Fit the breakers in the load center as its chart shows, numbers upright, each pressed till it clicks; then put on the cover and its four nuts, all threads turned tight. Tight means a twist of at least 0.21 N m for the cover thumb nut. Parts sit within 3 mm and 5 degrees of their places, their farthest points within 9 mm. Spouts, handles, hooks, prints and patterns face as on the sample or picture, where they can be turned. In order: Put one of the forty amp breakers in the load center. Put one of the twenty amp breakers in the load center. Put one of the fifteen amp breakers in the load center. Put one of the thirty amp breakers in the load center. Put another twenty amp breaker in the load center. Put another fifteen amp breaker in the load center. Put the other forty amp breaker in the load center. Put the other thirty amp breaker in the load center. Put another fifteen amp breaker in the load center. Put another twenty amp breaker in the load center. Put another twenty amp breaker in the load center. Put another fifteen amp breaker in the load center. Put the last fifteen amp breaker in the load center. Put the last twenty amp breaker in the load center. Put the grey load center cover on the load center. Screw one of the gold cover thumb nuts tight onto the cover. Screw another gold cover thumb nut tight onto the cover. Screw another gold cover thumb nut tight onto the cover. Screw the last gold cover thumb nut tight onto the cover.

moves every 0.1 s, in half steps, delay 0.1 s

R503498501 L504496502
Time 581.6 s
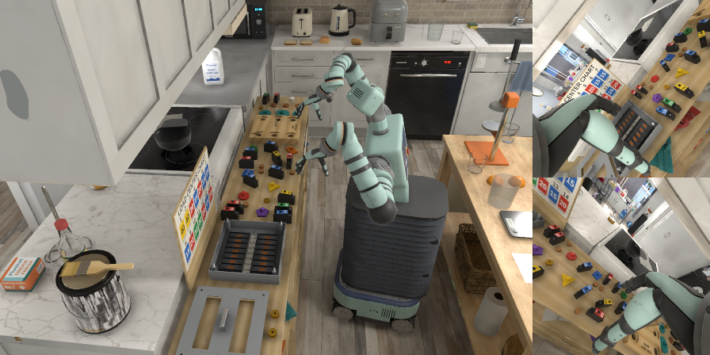C536 R534711656500600500404500528080t513490603i518589604m503590605e583674720 L528709548500600500596500472081t513510603i518411604m503410605e583722509

L503498501
R502500503e497496502 L501498502e505496497
Re497488502 Le511490495
Re497480502 L504498502e518484491
Re496478500 Le521482492
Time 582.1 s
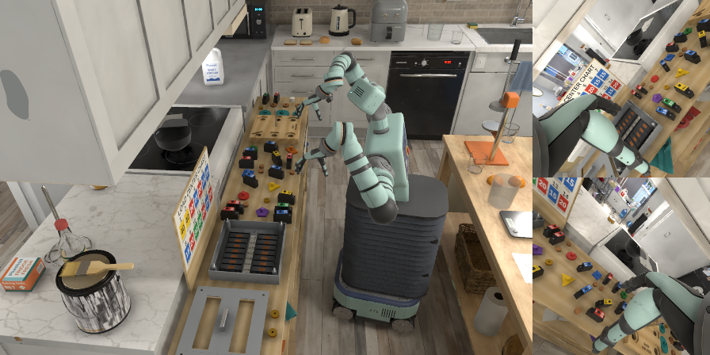C536 R534711656500600500404500528080t513490603i518589604m503590605e583672720 L528709548500600500596500472081t513510603i518411604m503410605e585720508

R503500501e496476500 Le522478491
Re496476500 Le522478491
R501498502e496474500 Le521478492
Re496478500 L503496501e519480493
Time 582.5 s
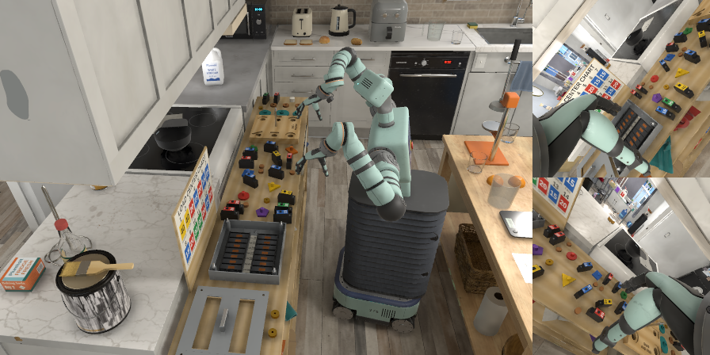C536 R534711656500600500404500528080t513490603i518589604m503590605e583666721 L528709548500600500596500472081t513510603i518411604m503410605e590716506

Re497480499 Le517482494
R504498502e497484499 L504496502e511486495
Re497488499 Le508490497
hold
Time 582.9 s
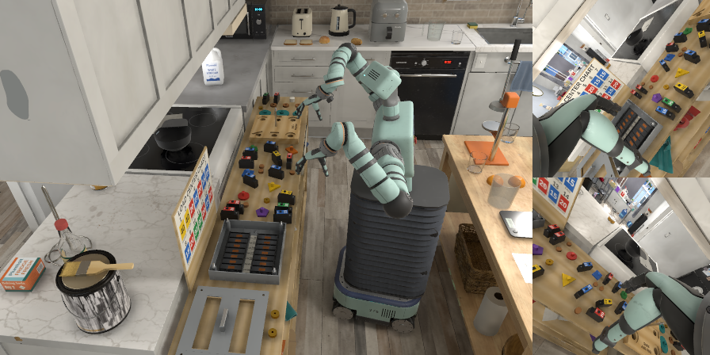C536 R534711656500600500404500528080t513490603i518589604m503590605e583662721 L528709548500600500596500472081t513510603i518411604m503410605e594712505

hold
hold
hold
hold
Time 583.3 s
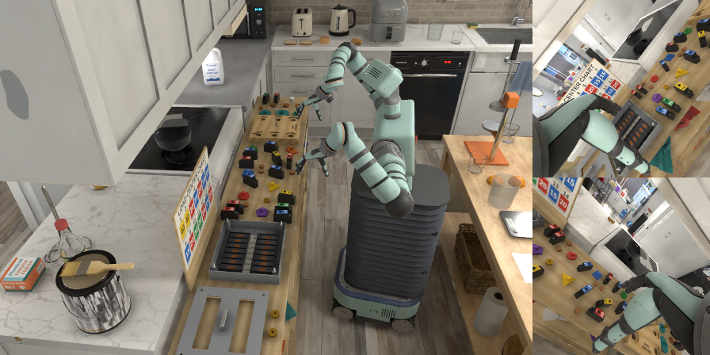C536 R534711656500600500404500528080t513490603i518589604m503590605e582661721 L528709548500600500596500472081t513510603i518411604m503410605e594711504

hold
R504496500497500499500
R506500494492500498500
R510508486483500492500e494510506
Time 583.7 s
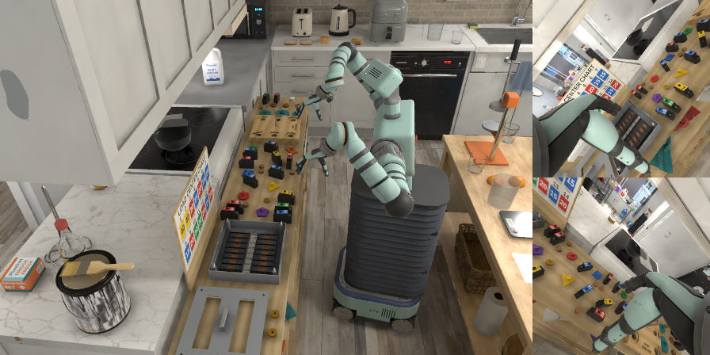C536 R534711656501600499404501528080t513490603i518589604m503590605e582661721 L528709548500600500596500472081t513510603i518411604m503410605e594711504

R517512475473502487500e493514511
R524514463459504481500e488522519
R531512455446506475500e485532528
R537504446435512468500e486538535
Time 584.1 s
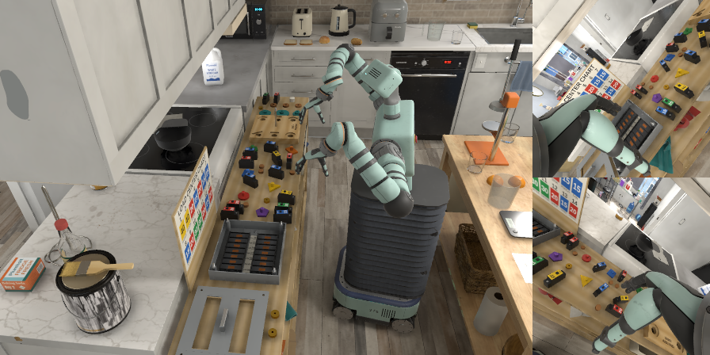C536 R537713651508598483405513528080t513490603i518589604m503590605e581664724 L528709548500600500596500472081t513510603i518411604m503410605e594711504

R543490440424518458500e486546537
R544470439416522449500e488552545
R540444444408530437500e489558547
R531418455401538425500e491568550
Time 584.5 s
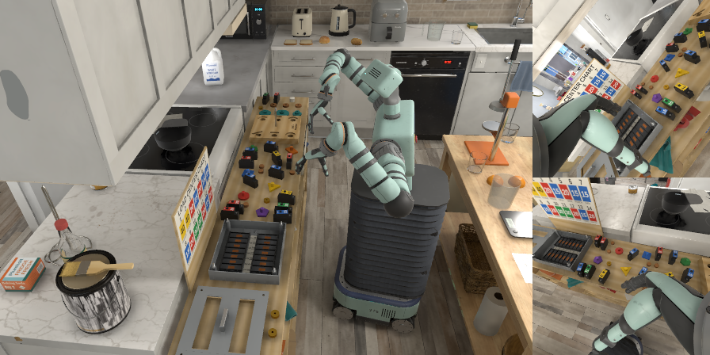C536 R546713636528571436417551521080t513490603i518589604m503590605e578674732 L528709548500600500596500472081t513510603i518411604m503410605e594711504

R514394477395542412500e497574552
R490380506392546400500e504576552
R461376539392548388500e511574555
R432386576390548378500
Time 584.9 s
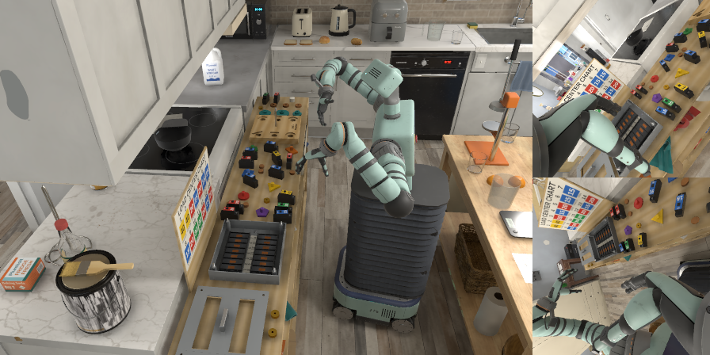C536 R549687628514478404473593474080t513490603i518589604m503590605e578688743 L528709548500600500596500472081t513510603i518411604m503410605e594711504

R409412614388546372500
R395450644387544370500
R393494664386544371500
R402540675386544376500
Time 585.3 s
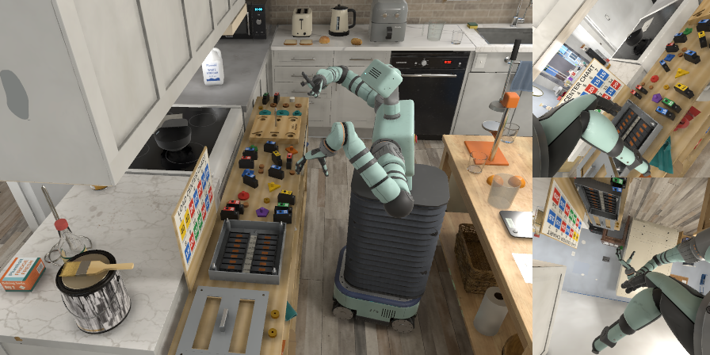C536 R527667652436438455525539411080t513490603i518589604m503590605e584703754 L528709548500600500596500472081t513510603i518411604m503410605e594711504

R421582675389544381500
R449616667393546386500e551562532
R482638651400550393500e552556526
R512648632410554403500e555542524
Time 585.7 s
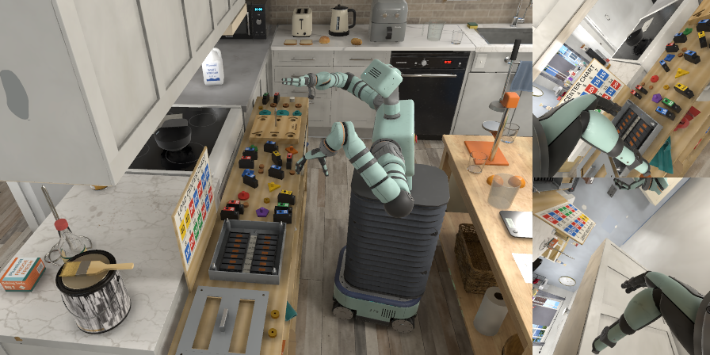C536 R507686692401510511486449415080t513490603i518589604m503590605e595717763 L528709548500600500596500472081t513510603i518411604m503410605e594711504

R540644612421556412500e555532520
R560636592433556419500e550526516
R574620576445554428500e545520512
R579602561456550438500e542514511
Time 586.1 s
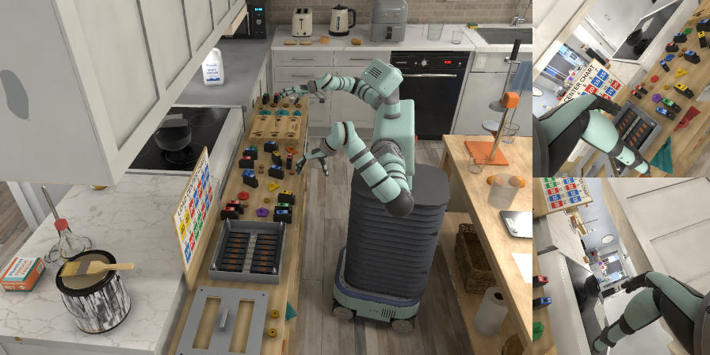C536 R515720717439578516422445471080t513490603i518589604m503590605e608724767 L529709549500600500596500472081t513510603i518411604m503410605e594711504

R579584547466544446500e539508509
R576566537475538452500e532506506
R569550530483532461500e525502503
R557536523490526469500e518502503
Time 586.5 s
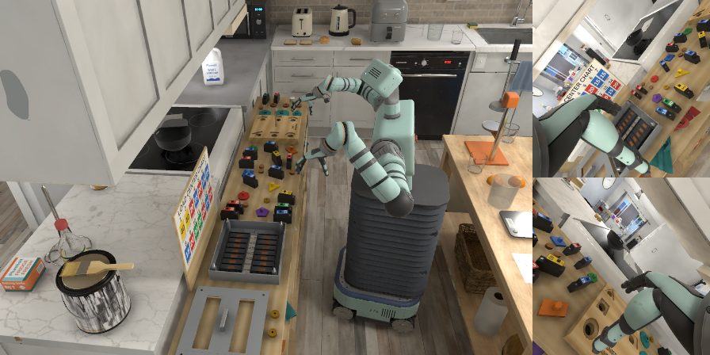C536 R533741728481598505403480512080t513490603i518589604m503590605e617727769 L528709549500600500596500472081t513510603i518411604m503410605e594711504

R543524516492518476500e513500501
R528514511495512484500e508498502
R515506505e503500501
R506500501501502497500e497500499
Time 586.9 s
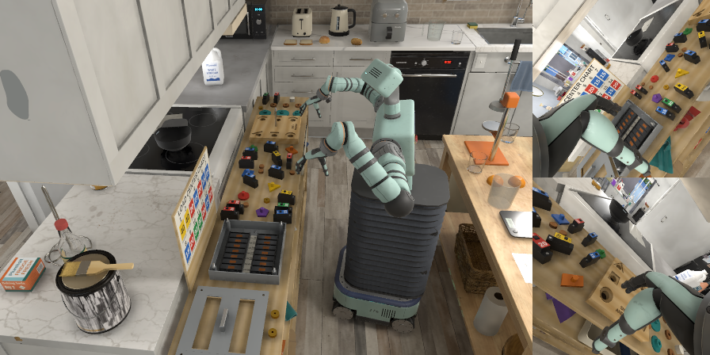C536 R543747731498600500404498526080t513490603i518589604m503590605e621727770 L529709549500600500596500472081t513510603i518411604m503410605e594711504

R503496501
hold
hold
hold
hold
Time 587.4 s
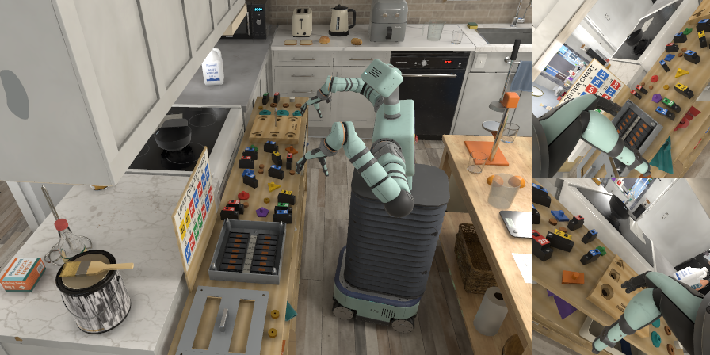C536 R544748731500600500404500528080t513490603i518589604m503590605e621727770 L528709549500600500596500472081t513510603i518411604m503410605e594711504

R503496501
R504494500
hold
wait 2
R492506514500480500500t500505501i500495501m500495500 L491514486500502500500t500495501i500505501m500505500
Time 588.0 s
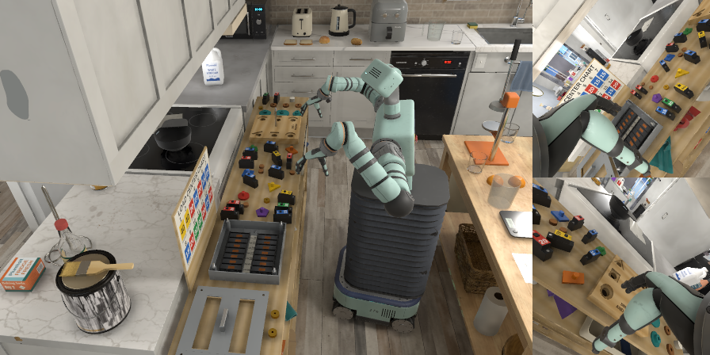C536 R544747731500600500404500528080t513490603i518589604m503590605e621727770 L528709549500600500596500472081t513510603i518411604m503410605e594711504

R482514528500458500500t500510501i500490501m500489500 L478532469500504500500t500490501i500510501m500511500
R473524543500434500500t500508501i500488501m500488500e503580486 L463552452500506500500t500492501i500512501m500512500
R464532556500414500500t500506500i500495500m500495500e483588477 L452568438498506501500t500495500i500505500m500505500
R458536562501406502500t500505500i500496500m500495500e461566475 L446576430498508501500t500495500i500504500m500504500
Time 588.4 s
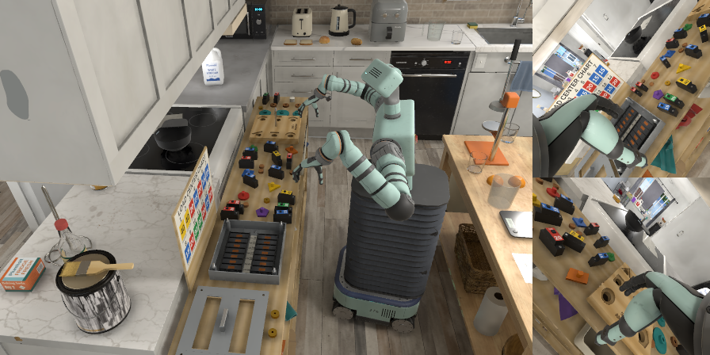C536 R540750737501600500400501497069t513498605i518579606m503580605e623737769 L523716542501600500595500469070t513502605i518421606m503420605e595716504

R458536562501402502500m500498500e437538476 L444580429499508503500i500502500m500502500
R459534559503402501500t500519500i500488500m500492500e419512476 L444582426499508503500t500481500i500512500m500508499
R460532556503408501500t500505500i500498500m500498500e406488474 L444580426498508501500t500495500i500502500m500502500
R469524545501428502500t500498500i500502500m500501500 L444580426498508501500t500502500i500498500
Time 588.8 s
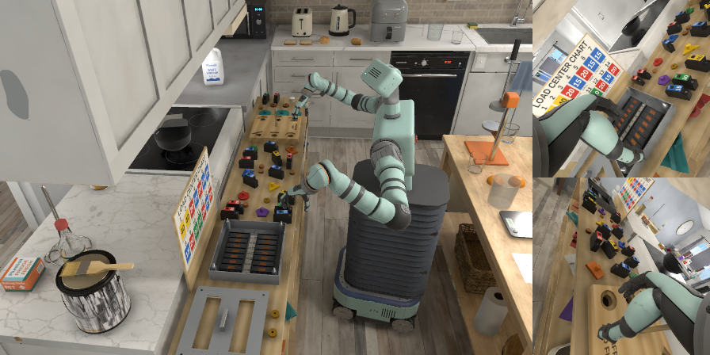C536 R530759751501600499428500431057t513505605i518574606m503575605e610747763 L511735526500600500593500463057t513495605i518426606m504425605e594727504

R481514533504450502500m500503500 L445578428499508503500
R493504519504472502500 L448576429499508503500
L450572432498508501500m500499500
L460556447498506501500
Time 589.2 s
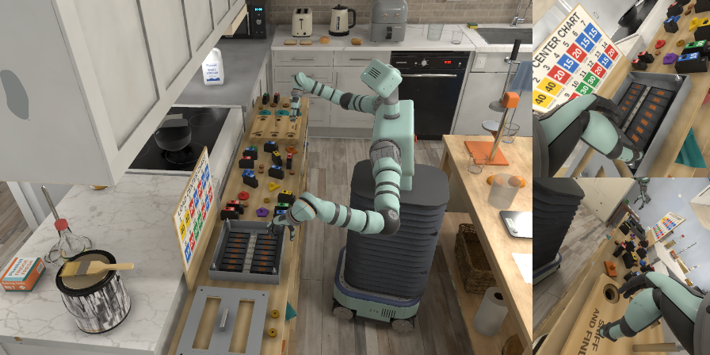C536 R525763758500600499462499408059t513504605i518575606m503576605e596742759 L498753510500600501590500457059t513496605i518425606m504425605e586733506

R504498502 L472538463
L487518482
hold
L503494501498500501500
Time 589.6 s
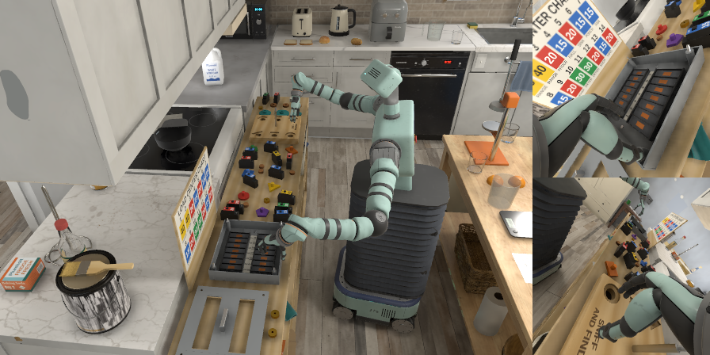C536 R525763758500600500462500407060t513503605i518575606m503576605e596742759 L491763502500600501589500455060t513497605i518425606m504424605e578736509

R503498501 L504494500
hold
B501496501
B503489502
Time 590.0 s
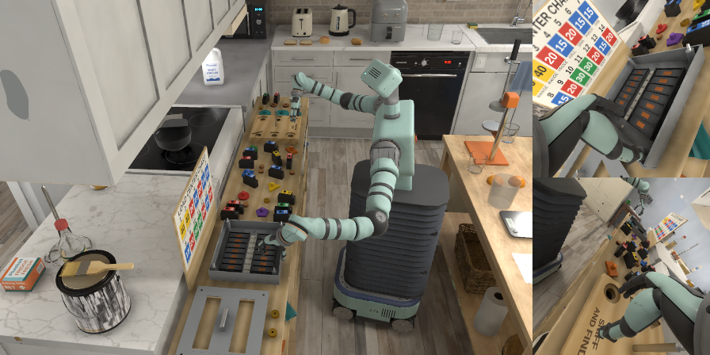C536 R525763758500600500462500408060t513503605i518575606m503576605e596742759 L491763501500600500589500454060t513497605i518425606m504424605e578736509

B505481504
B507473506
B510465508
B512459509
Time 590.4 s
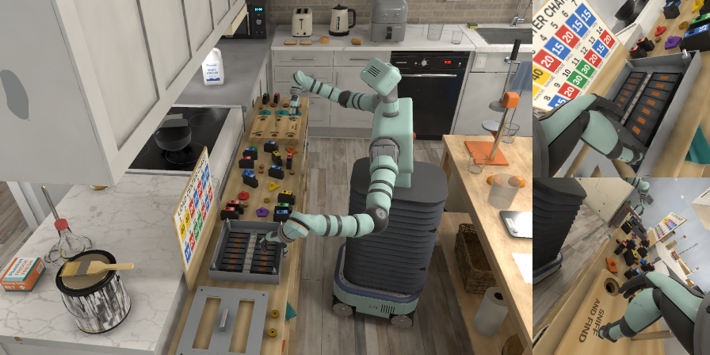C536 R524763762500600500463500407060t513503605i518575606m503576605e595742767 L492764506500600500589500455060t513497605i518425606m504424605e580736516

B513453510
B514448511
B516443512
B517439513
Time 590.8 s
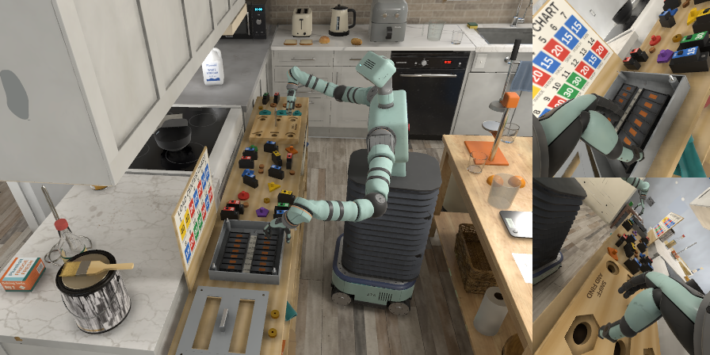C536 R519763782500600500466500406060t513503605i518575606m503576605e591742787 L497763525500600500591500458060t513497605i518425606m504424605e584736536

B518437514
B518435514
B518434514
B519434514
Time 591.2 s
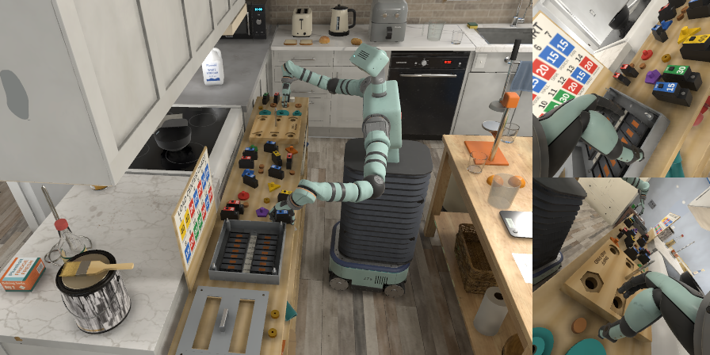C536 R513764807500600500470500405060t513503605i518575606m503576605e584742814 L502763549500600500593500462060t513497605i518425606m504424605e588736563

B518435514
B517437514
B517440513
B516444512
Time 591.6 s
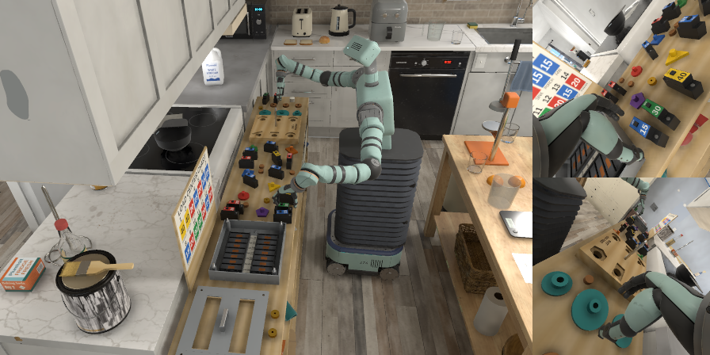C536 R507764829500600500474500404060t513503605i518575606m503576605e577742842 L505763570500600500594500466060t513497605i518425606m504424605e591736592

B515448511
B513454510
B511460509
L502500496 B509467507
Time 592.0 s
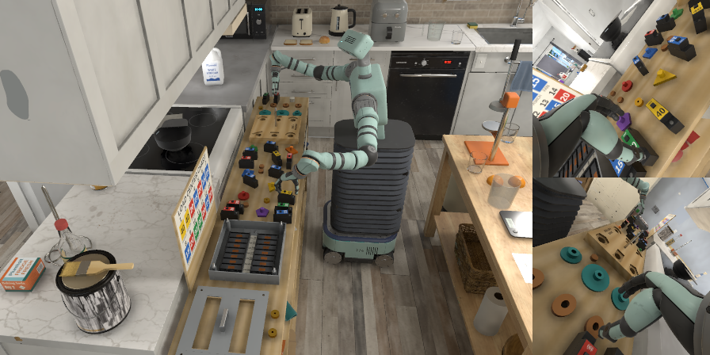C536 R499764852500600499478499403060t513503605i518575606m503576605e569742865 L508763594500600500595500470060t513497605i518425606m504424605e593736615

B507474505
B505482504
B503490502
hold
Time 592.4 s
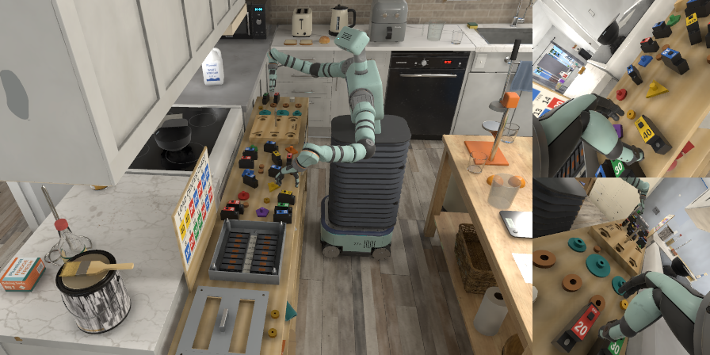C536 R495764862500600499479499402060t513503605i518575606m503576605e565742876 L508763604500600500596500471060t513497605i518425606m504424605e593736626

hold
hold
hold
hold
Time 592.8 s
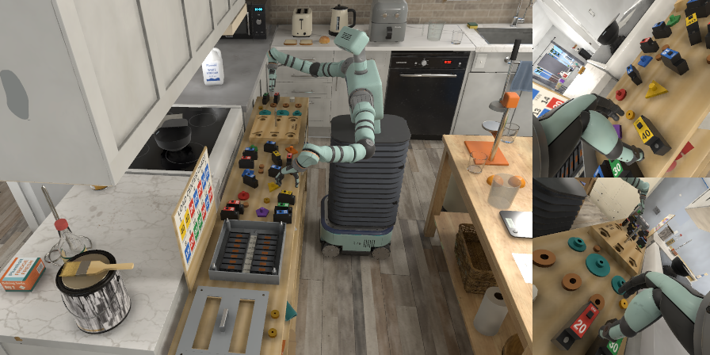C536 R495763862500600500479500402060t513503605i518575606m503576605e565742877 L508763604500600500596500472060t513497605i518425606m504424605e593736627

R516506514500502500500 L495504515500502500500
R530514521500504500500 L492516521500506500500
R527526516500504500500 L495524518
R518534510 L498528508
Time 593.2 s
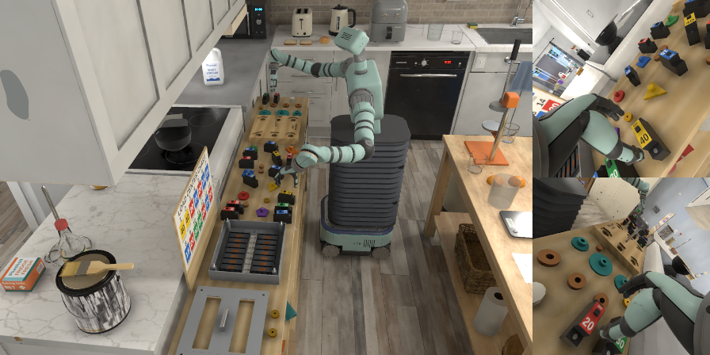C536 R497765864500600500478500402060t513503605i518575606m503576605e568743879 L507765606500600500595500470060t513497605i518425606m504424605e592737628

R509522504 L499518503
hold
L503498501
R503498501
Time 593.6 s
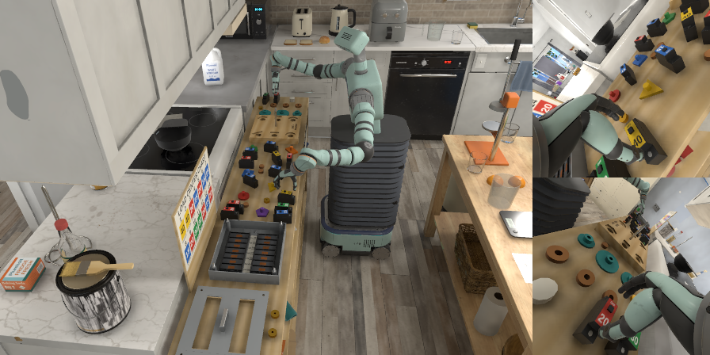C536 R500770866500600500477500403060t513503605i518575606m503576605e571747879 L506770607500600500595500469060t513497605i518425606m504424605e592740628

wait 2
L504496502
L504494502
hold
L503494501
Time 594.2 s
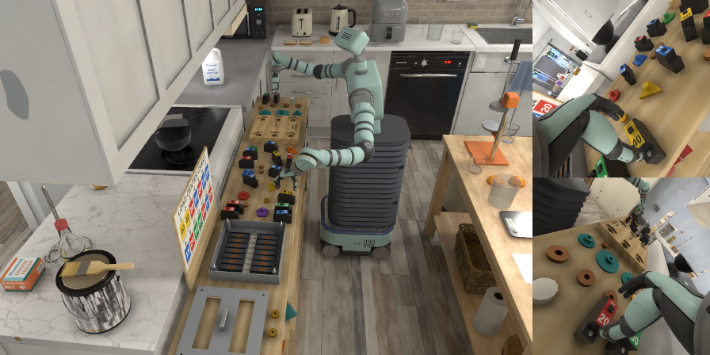C536 R500770866500600500477500403060t513503605i518575606m503576605e571747879 L507770607500600500595500469060t513497605i518425606m504424605e592740628

hold
hold
R503516505500502500500t500503500i500497500m500496500 L501518502t500497500i500503500m500504500
R504534510m500495500 L500538500498502501500m500505500
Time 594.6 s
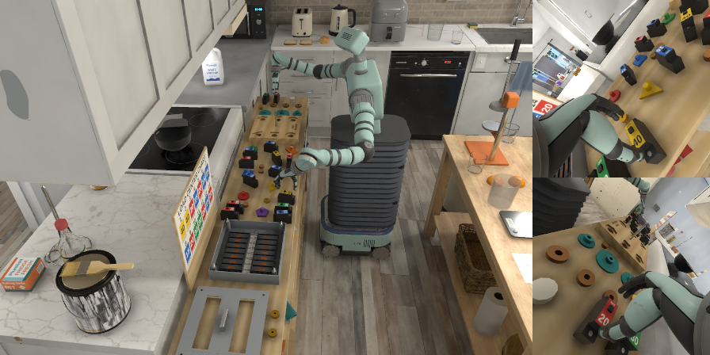C536 R500771866500600500477500403059t513503605i518575606m503576605e571747879 L507770607500600500595500469060t513497605i518425606m504424605e592740628

R503530505498502501500t500504500i500497500m500495500 L502534499t500497500i500503500m500505500
R504520502t500503500i500496500m500495500 L503522501t500497500i500504500m500505500
R503512501t500503500m500495500 L503510501t500497500m500505500
Rt500503500i500496500m500495500 Lt500497500i500504500m500505500
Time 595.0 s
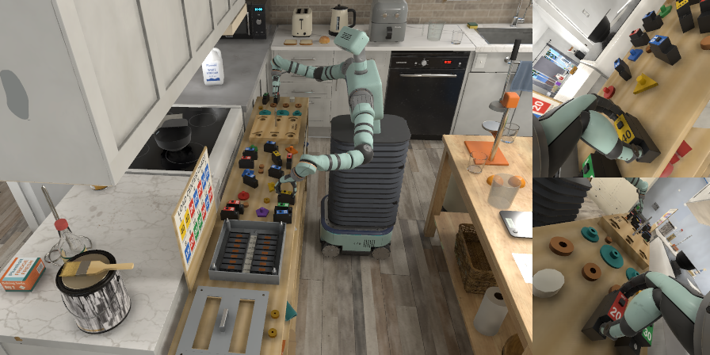C536 R500777867500600499476499403050t513507605i518571606m504570605e572750878 L506777607500600499595500468051t513493605i518429606m504430605e592744629

R503500501t500503500i500496500m500499500 L501498502t500497500i500504500m500499500
Rt500503500i500496500m500501500 Lt500497500i500504500
Rt500498500i500495500 Lt500501500i500505500
Rt500503500i500498500m500498500 Lt500498500i500503500m500502500
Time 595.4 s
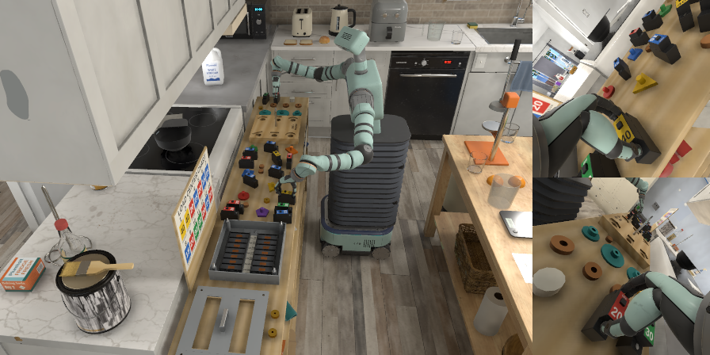C536 R500778867500600499476499403046t513509605i518567606m504568605e572751878 L506778607500600499595500468047t513491605i518433606m504431605e592744629

Rt500512499i500493499m500495499 Lt500489499i500507499m500505499
R501494502t501521497i500490498m500493498 L503492501t501480497i500511498m500508499
R501474502t501521496i500488497m500493498 L504474502t502479497i500512498
R503450501t502522496i499486498m500491499 L504450502t502478496i499515497m500508499
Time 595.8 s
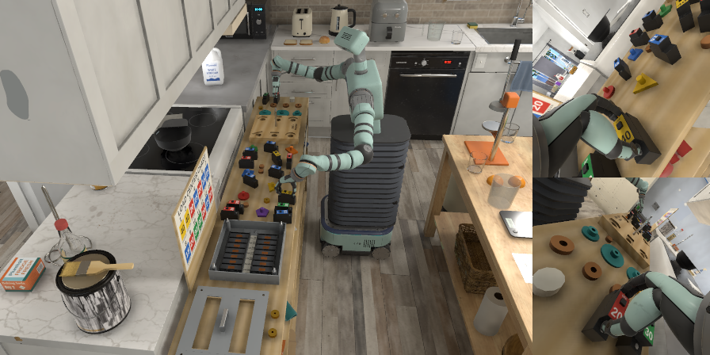C536 R500778867500600499476499403043t513510605i518566605m504566605e572751878 L506778607500600499595500468044t512490605i518434606m504433605e592744629

R504428502i499486498 L503424501
R506414501500504500500 L502412506
R521418499500524500500e518472522 L494420532501498502500m500508498
R536436496499548498500 L486440563501496502500
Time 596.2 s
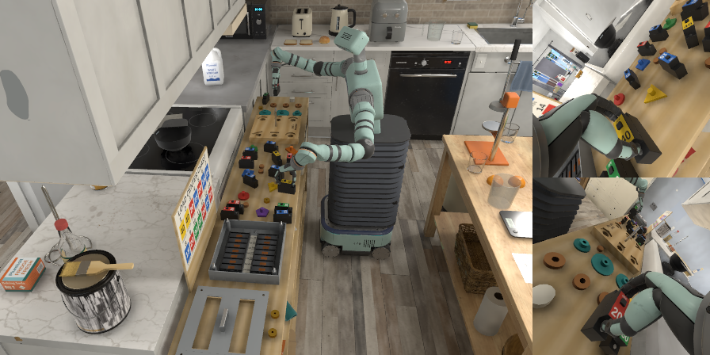C536 R501761866500600500472500404042t513511605i517566605m503566606e572742881 L506761608499600499595500469043t513489605i517435605m503434605e592736627

R552460496499570498500 L478464589500494500500
R562482494498586501500e607510539 L471484608500494500500
R566490492498592501500e610506532 L468496615502494499500
R566492492498592501500e601486526 L468498615503494501500
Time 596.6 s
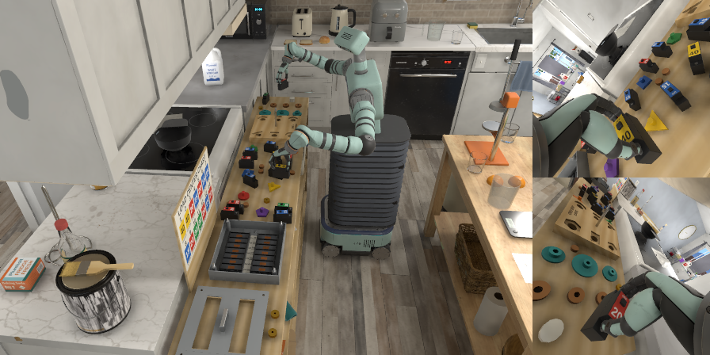C536 R512754865500600500424500435042t513511605i517566605m503566606e590742890 L500755629500600499596500473043t513490605i517435605m503434605e592731626

R563492491499590498500e588470520 L468498615501494502500
R560490490499584498500e568458514 L468498615501494502500e457474506
R549492491498566501500e547458511 L468496615501492502500e446480512
R533494493497546499500e526464507 L468496615503492501500e435492517
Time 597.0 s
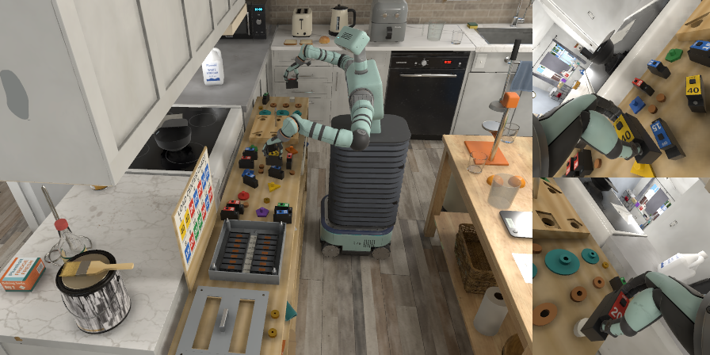C536 R525753863500600501400500495042t513511605i517566605m503566606e610736894 L492756654500600499598500478043t513490605i517435605m503434605e585725627

R516496499497524499500e512478504 L466496616503494501500e423512525
R506496501e501492502 L465496617501494502500e415528534
R503498501e496500498 L465496617501494502500e409536543
L468494615501494502500e408536556
